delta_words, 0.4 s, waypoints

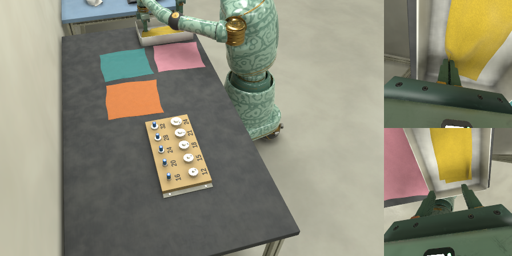R -69 934 1812, 0 100 0, -27 0 96, 60. L -275 1054 1833, 0 100 0, 26 0 -96, 2. Base. Camera 1078, 0 72 69, 100 0 0

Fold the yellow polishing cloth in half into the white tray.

R right 0 L up 22 near 1 tipaway 0 close 2 B500500500
